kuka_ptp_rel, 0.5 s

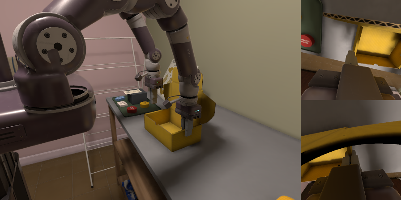R joints -10 48 29 77 0 25 11, 482 -119 918, 0 0 -100, -1 -100 0, 8. L joints -8 42 21 89 0 28 7, 477 122 980, 0 1 -100, -2 -100 -1, 0. Torso joints 844. Base. Camera 48 -588 1272, 47 82 -33, 86 -51 -3

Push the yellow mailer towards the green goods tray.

R: PTP_REL {A1 1.16, A2 -0.78, A3 0.58, A4 0.94, A5 1.06, A6 -0.97, A7 -2.11}
R: GRIP(0.1)
L: PTP_REL {A1 -1.43, A2 -0.67, A3 0.06, A4 0.56, A5 -1.03, A6 -0.03, A7 2.33}
SET_base({forward 21.9, left 89.6, turn_left 0.12})
